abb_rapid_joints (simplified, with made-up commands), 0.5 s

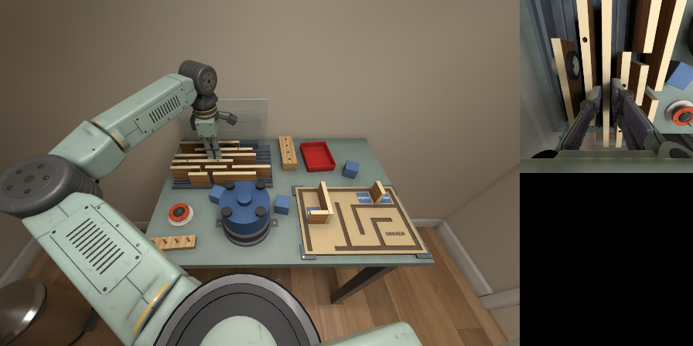R joints -49 97 84 95 82 95 56, 756 8 78, 0 0 -100, -98 22 0, 16. Torso joints 617. Base. Head -14 49. Camera 232 -19 543, 64 -16 -75, -24 -97 0
MoveAbsJ [-49.0,97.5,84.0,95.2,82.0,95.3,55.7], v10, fine, tool0;
g_MoveTo 16.2;
Set_torso [616.5];
Set_base [0.0,0.0,0.0];
Set_head [-13.7,48.7];

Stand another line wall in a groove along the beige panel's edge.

MoveAbsJ [-49.0,96.3,85.3,95.7,83.2,94.0,55.5], v40, fine, tool0;
Set_base [-0.2,0.0,0.0];
